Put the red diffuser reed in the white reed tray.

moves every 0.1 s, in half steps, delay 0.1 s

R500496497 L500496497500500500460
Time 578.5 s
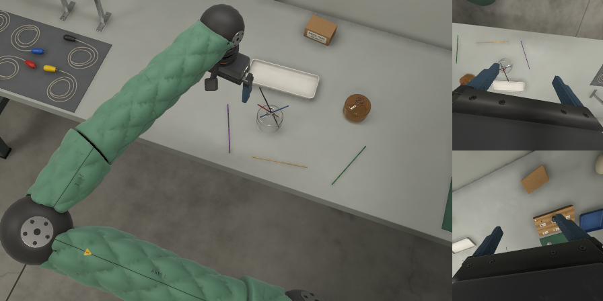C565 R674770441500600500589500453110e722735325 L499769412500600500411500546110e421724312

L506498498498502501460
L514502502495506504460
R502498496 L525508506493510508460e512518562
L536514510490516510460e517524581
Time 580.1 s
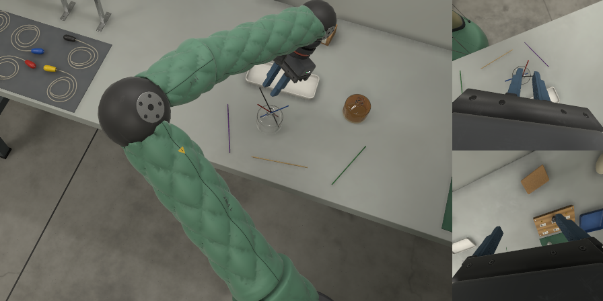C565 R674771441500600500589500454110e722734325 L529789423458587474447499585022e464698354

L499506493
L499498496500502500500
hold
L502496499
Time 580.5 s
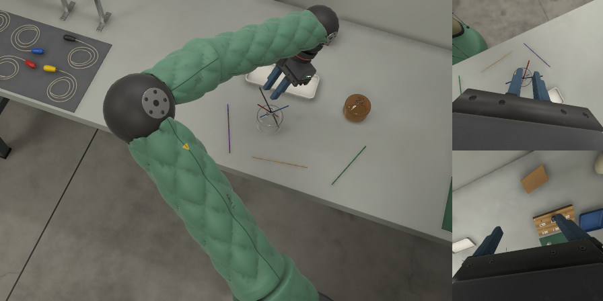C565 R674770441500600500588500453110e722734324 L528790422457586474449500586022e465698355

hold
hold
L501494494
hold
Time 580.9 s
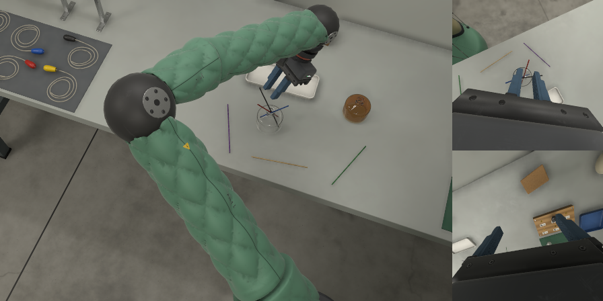C565 R674771441500600500589500453110e722734325 L528790422457586474449500586022e465698355

L501494494
hold
hold
L493510495
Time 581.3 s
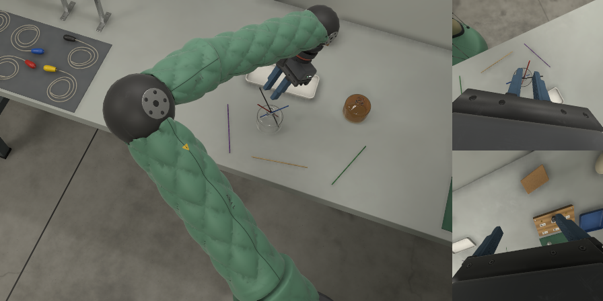C565 R674770441500600500589500453110e722734325 L528790422457586474449500586022e465698355

L487524490
L482534487
L477536485
L482530487
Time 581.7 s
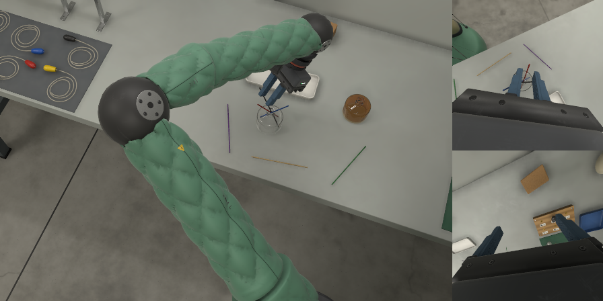C565 R674770441500600500589500453110e722735325 L525797420457586474449500586022e462700355

L490520490501500502500
L497508493
L499500496
hold
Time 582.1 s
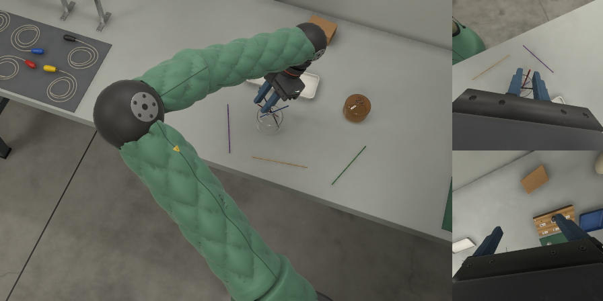C565 R674771441500600500589500453110e722735325 L523801419456586474449500586022e460703355

L500496497500500500478
hold
hold
hold
hold
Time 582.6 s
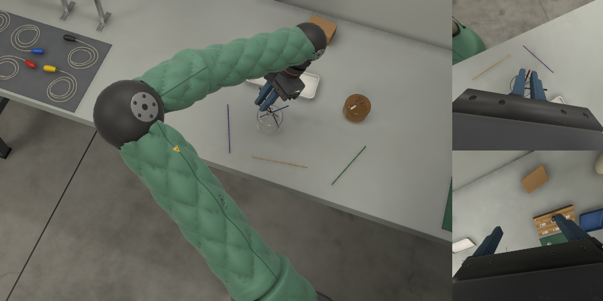C565 R674770441500600500589500453110e722735325 L523801419456586474449500586002e460703355

hold
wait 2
L495488494
L490476490
L484464487
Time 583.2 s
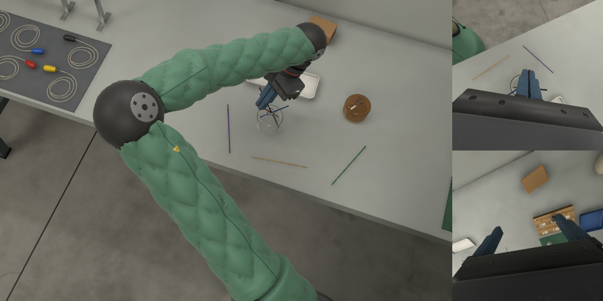C565 R674771441500600500589500453110e722735325 L522800419456586474449500586002e458703353

L480456485
L479452484
L479450484
L476446483e495488478
